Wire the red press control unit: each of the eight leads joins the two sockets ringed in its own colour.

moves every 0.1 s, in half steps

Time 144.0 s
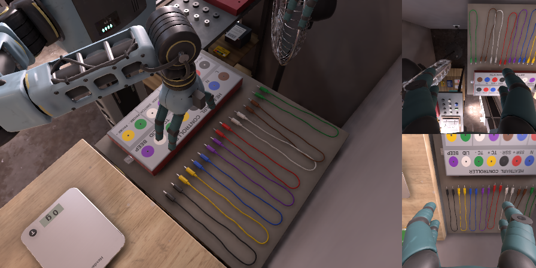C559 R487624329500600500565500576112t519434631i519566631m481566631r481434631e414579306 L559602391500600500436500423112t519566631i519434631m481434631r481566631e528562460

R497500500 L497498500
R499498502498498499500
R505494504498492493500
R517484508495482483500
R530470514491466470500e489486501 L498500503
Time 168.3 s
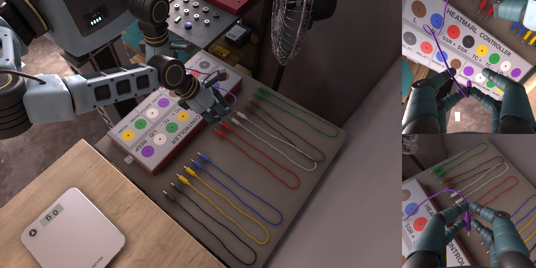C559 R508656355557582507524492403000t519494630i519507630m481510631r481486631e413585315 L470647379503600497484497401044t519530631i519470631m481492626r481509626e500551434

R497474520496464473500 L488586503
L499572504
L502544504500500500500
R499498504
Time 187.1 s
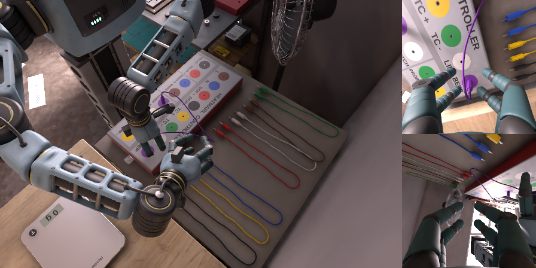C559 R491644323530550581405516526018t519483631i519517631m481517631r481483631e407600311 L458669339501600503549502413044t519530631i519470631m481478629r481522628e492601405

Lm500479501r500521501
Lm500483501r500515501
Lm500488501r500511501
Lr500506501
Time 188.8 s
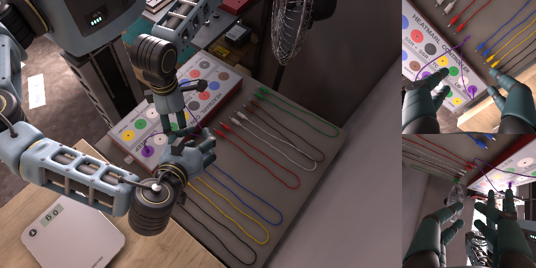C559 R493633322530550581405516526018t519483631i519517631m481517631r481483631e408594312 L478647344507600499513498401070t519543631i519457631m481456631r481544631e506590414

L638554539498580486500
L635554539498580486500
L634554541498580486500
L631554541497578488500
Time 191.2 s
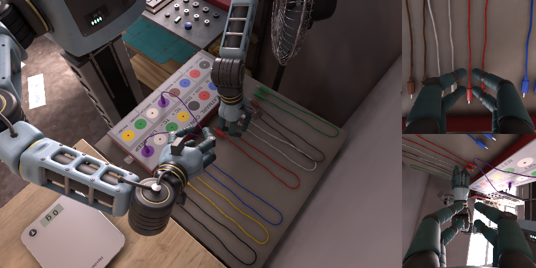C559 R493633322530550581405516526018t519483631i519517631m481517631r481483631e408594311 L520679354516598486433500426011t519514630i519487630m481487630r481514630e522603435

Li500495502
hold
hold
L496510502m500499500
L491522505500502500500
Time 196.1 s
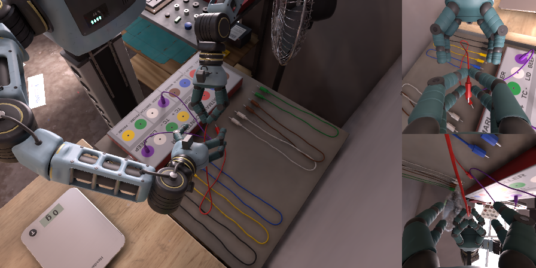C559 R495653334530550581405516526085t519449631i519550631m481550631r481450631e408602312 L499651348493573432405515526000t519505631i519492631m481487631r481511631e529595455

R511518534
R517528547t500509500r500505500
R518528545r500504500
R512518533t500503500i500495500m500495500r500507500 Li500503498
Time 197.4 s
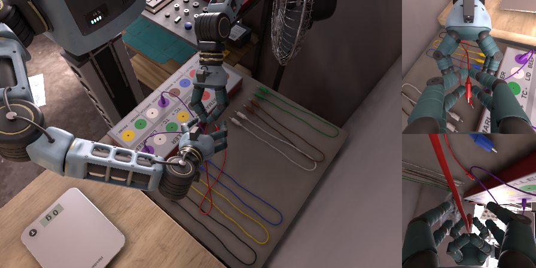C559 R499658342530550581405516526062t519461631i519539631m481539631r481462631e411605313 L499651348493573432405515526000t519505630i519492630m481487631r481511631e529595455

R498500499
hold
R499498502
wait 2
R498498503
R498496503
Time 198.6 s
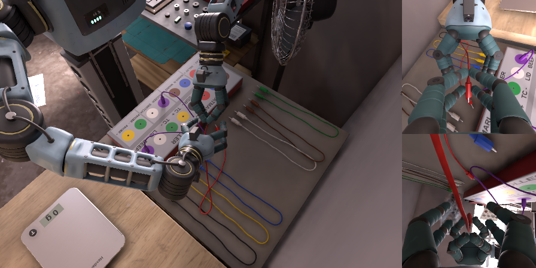C559 R499657342530550581405516526059t519463631i519538631m481538631r481463631e411605313 L499651348493573432405515526000t519505630i519492630m481487631r481511631e529595455

Rm500480497r500520497
Rm500480496r500520496
Rm500480494r500520494
Rm500481493r500519493
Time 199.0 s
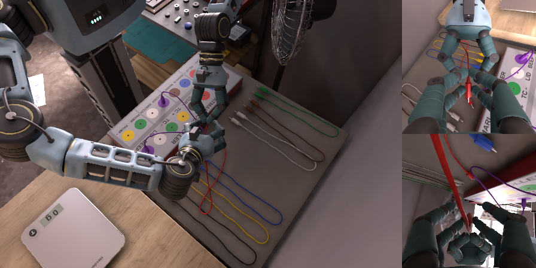C559 R499657342530550581405516526045t519470631i519530631m481515628r481485628e411605313 L499651348493573432405515526000t519505630i519492630m481487631r481511631e529595455

Rm500482491r500518491
Rm500483490r500517490
Rm500483490r500517490
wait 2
L498488512t500499500i500502499m500505499r500496499
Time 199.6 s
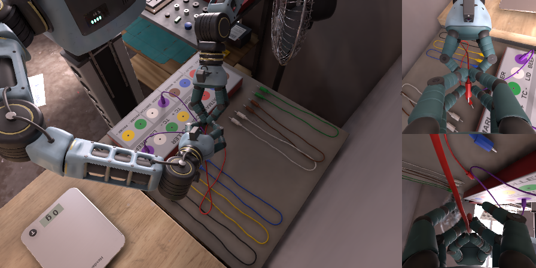C559 R499658342530550581405516526044t519470631i519530631m481509626r481492626e411605313 L499651348493573432405515526000t519505630i519492630m481487631r481511631e529595455

L501476524t500506500i500496500m500501499r500500499
L504464539503496500500t500512501i500490501m500498500r500504500
R496496499 L509460543509490502500t500513501i500489501m500495501r500507501
R481490482 L517486527524474509500t500508501m500495501r500506501
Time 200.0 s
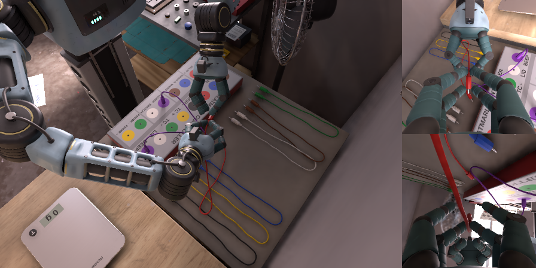C559 R499658342530550581405516526044t519470631i519530631m481509626r481492626e411605313 L500648352494573432404515525011t519514631i519487631m481487631r481512631e530592460

R462482462 L524522502538456513500t500503500i500496500m500497500
R448476443e467482487 L530554478550444514500i500499500e479488404
R446476439 L531572468554438515500t500499500
R461482456 L532584467554438515500t500499500i500501500
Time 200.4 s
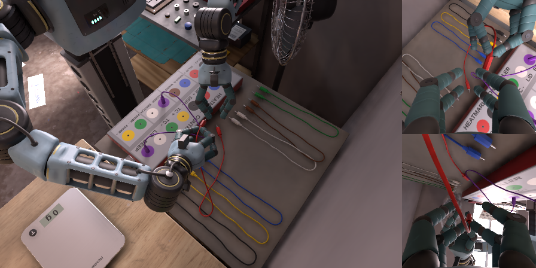C559 R492654334531550581405516526044t519470631i519530631m481509626r481492626e405602311 L505653352503588453400503499021t519519631i519481631m481483631r481517631e528590449

R478488480 L531594471553440514500
L523602480540454511500
L516602490526470506500t500499500i500501500
L508588496512484502500
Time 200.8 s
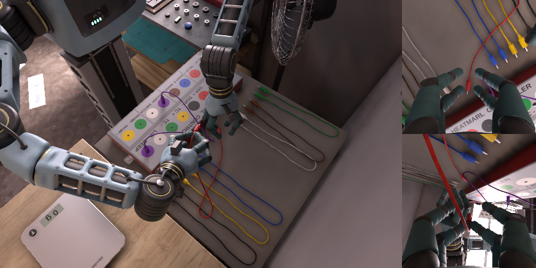C559 R489653331530550581405516526044t519470631i519530631m481509626r481492626e403601310 L509670348506597478404499471019t519518631i519482631m481483631r481517631e522597433

L503570500
L500542503
hold
hold
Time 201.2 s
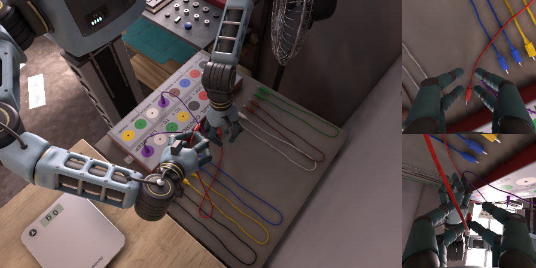C559 R489653331530550581405516526044t519470631i519530631m481509626r481492626e403601310 L510679348507598481405500468018t519517631i519483631m481483631r481517631e520601430

hold
hold
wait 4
L494502501500518500500
L489506501500534500500
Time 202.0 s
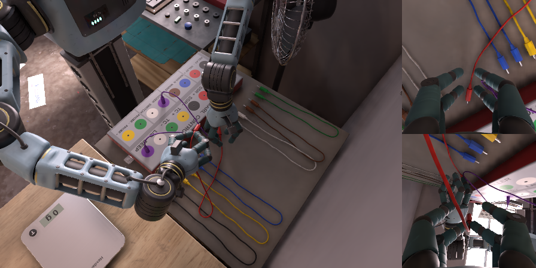C559 R489653331530550581405516526044t519470631i519530631m481509626r481492626e403601310 L510679348507598480405500470018t519517631i519483631m481483631r481517631e520601430

L489514504500534500500
L493520512
L494518523
L495512532
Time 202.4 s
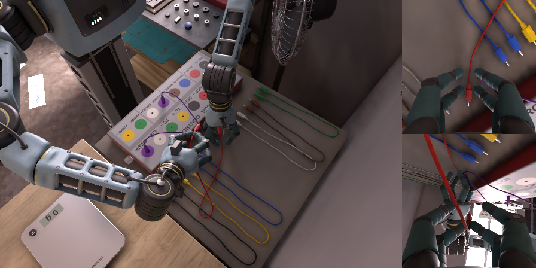C559 R489653331530550581405516526044t519470631i519530631m481509626r481492626e403601310 L508682349504598480401500485018t519517631i519483631m481483631r481517631e520603431

L496510527
L498510519
L498510509
hold
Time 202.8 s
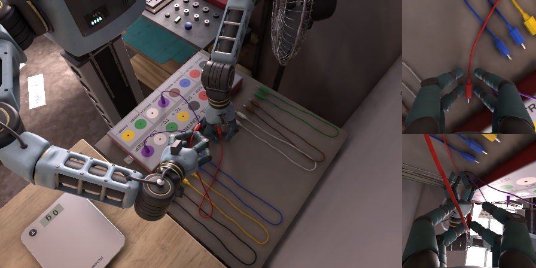C559 R489653331530550581405516526044t519470631i519530631m481509626r481492626e403601310 L508683352503598479401500484018t519516631i519483631m481483631r481516631e522603434

R500500503 Lt500501500r500501500
hold
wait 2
Lt500496500i500505500m500504501r500496501
L499508504t500495500
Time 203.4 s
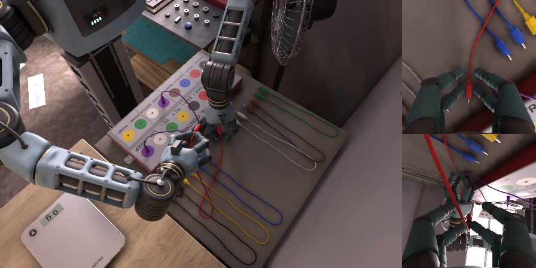C559 R489653331530550581405516526044t519470631i519530631m481509626r481492626e404601310 L508683352504598479401500484016t519516631i519484631m481483631r481516631e522603434

Li500505500m500504500r500496500
Lt500495500i500505500m500506500r500494500
Lt500495500i500505500
Lt500495500i500505500m500506500r500494500
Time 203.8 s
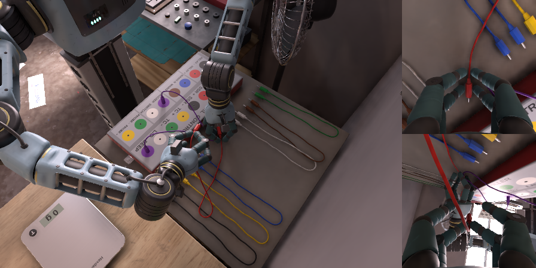C559 R489653331530550581405516526044t519470631i519530631m481509626r481492626e404601310 L508683352504598480401501485003t519509631i519490631m481485632r481514632e522603433

Lt500495500i500505500m500507499r500494499
Lt500495500i500505500m500507499r500493499
Lt500495500i500506500m500503499r500498499
Li500504499
Lt500496497i500508496m500509497r500492497
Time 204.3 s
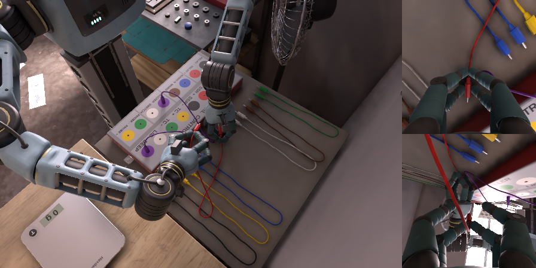C559 R489653331530550581405516526044t519470631i519530631m481509626r481492626e404601310 L508683352504598480401501485000t519505632i519493633m481485632r481511631e522603433

R496496505497500500500 L499508504t500492495i500514492m500515494r500486494
R485486516485494503500 L498500503i500513493r500487495
R468474531468486505500 L498490503t500496498i500506497m500508498r500495498
R452458551447478506500 L499468494t500498498i500505497m500507498
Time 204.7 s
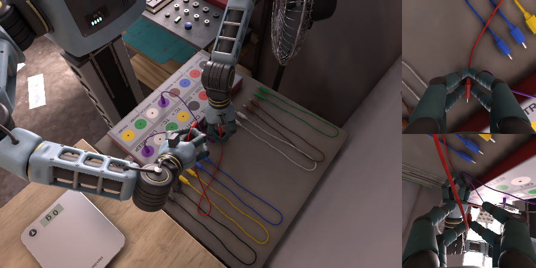C559 R487651334526559577403516520044t519470631i519530631m481509626r481492626e401598309 L508683352504598480401501485000t519505631i519493632m481486631r481510631e522603434

R445448572431470506500 L503444490497500500500
R463442598421466506500 L518420507488508498500t500498499r500494498
R491444621417464508500 L535406533475520496500i500505498
R530448642417464508500e605372571 L557404573462532493500i500504498e553456645
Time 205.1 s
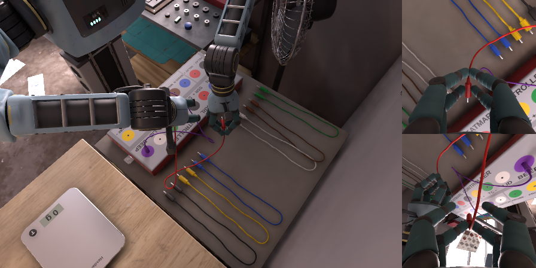C559 R481643349512587547402516494044t519470631i519530631m481509626r481492626e399581311 L511670353504596472400501491000t519506631i519494631m481486631r481510631e524598439

R560456658418466506500e644374608 L570412607452540490500
R576468664424468506500 L576422632445546489500
R577486657429472505500 L574428641442548489500
R561524626446478503500 L566438629448544489500
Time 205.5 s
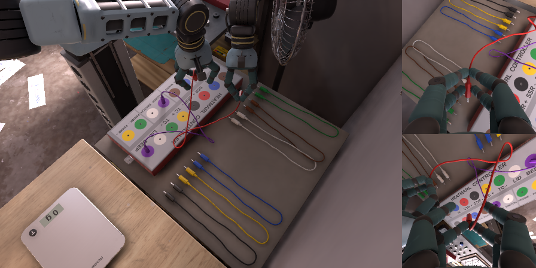C559 R493639374503600507404505471044t519470631i519530631m481509626r481492626e423562331 L524656373498583444401508515000t519506631i519493631m481486631r481510631e530595474

R542562588463484501500 L554452605458536489500
R522596546482492501500 L534470563472522493500
R507610516 L517486527
R500604500 L505496507496504499500t500498499
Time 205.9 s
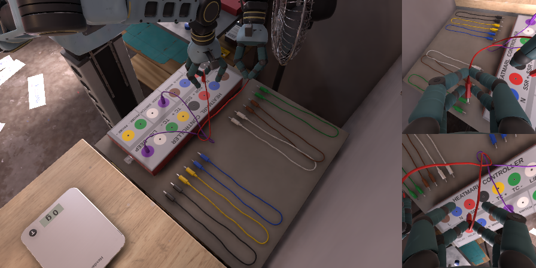C559 R497653382502600494406500466044t519470631i519530631m481509626r481492626e438565346 L529651384493573432405515526000t519506631i519493631m481486631r481510631e524598496

R497586498 Li500504498
R496554499
R495526503
hold
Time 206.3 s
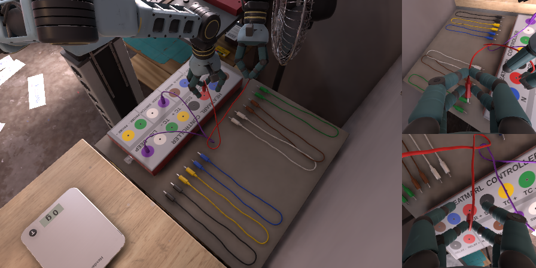C559 R497662382502600495406500466044t519470631i519530631m481509626r481492626e441570347 L530651384493573432405515526000t519506631i519493631m481486631r481510631e523598497

hold
hold
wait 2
L496498499
R497498498 L494498498
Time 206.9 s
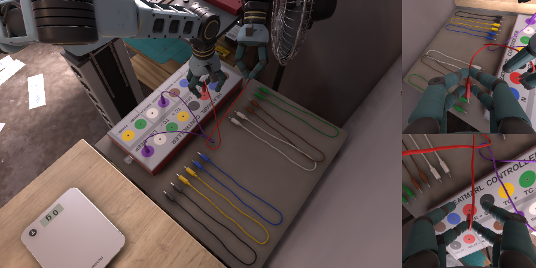C559 R497663382502600495406500467044t519470631i519530631m481509626r481492626e441570346 L530651384493573432405515526000t519506631i519493631m481486631r481510631e523598497

R495500496
hold
hold
Lt500499499
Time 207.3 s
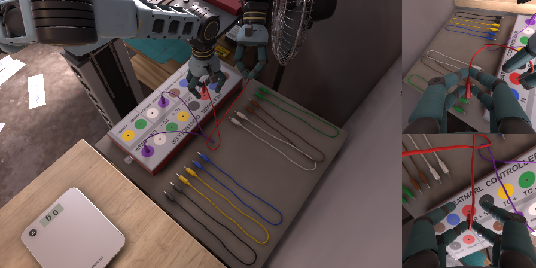C559 R497663382502600495406500466044t519470631i519530631m481509626r481492626e441570346 L529651384493573432405515526000t519506631i519493631m481486631r481510631e524598496

R497498500
Li500503498
R497500500498500499500e504496508 Lt500498499
R498506499497500500500
R498510499
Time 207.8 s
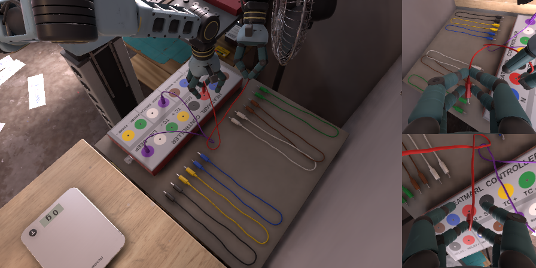C559 R497663382502600494406500466044t519470631i519530631m481509626r481492626e441570347 L529651384493573432405515526000t519506630i519493630m481486631r481510631e524598496

R498512499
R498510499
R497510500 Li500504499
R497508500
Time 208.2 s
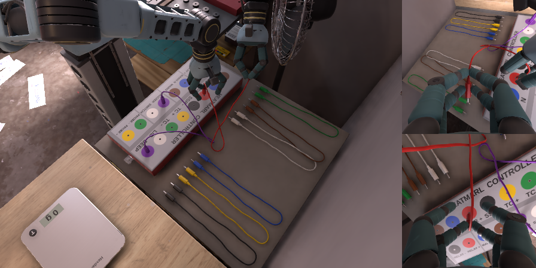C559 R497665382502600494406500467044t519470631i519530631m481509626r481492626e442571348 L529651384493573432405515526000t519506630i519493630m481486631r481510631e524598496

hold
hold
hold
R497506498
R497514498
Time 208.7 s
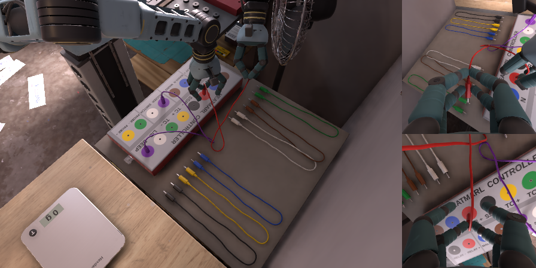C559 R497666382502600494406500466044t519470631i519530631m481509626r481492626e442571348 L529651384493573432405515526000t519506630i519493631m481486631r481510631e524598496

R496520499
R497522500
R497524500
R498524499
